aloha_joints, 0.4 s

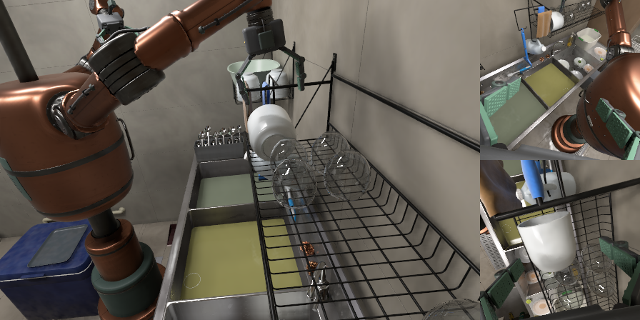R joints 4 111 12 68 -80 105 -63, 391 -680 861, 9 -12 -99, 71 -69 15, 138. L joints 77 60 -22 102 -50 88 -26, 366 72 1001, -10 -77 -63, -98 17 -5, 138. Torso joints 656. Camera -169 -1090 1051, 61 63 -48, 67 -73 -9
[1.338, 1.047, -0.382, 1.780, -0.873, 1.545, -0.458, 1.00, 0.074, 1.941, 0.216, 1.195, -1.404, 1.840, -1.108, 1.00, 0.656]

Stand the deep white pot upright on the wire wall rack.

[1.338, 1.047, -0.382, 1.780, -0.873, 1.545, -0.458, 1.00, 0.090, 1.913, 0.225, 1.198, -1.444, 1.863, -1.098, 1.00, 0.656]
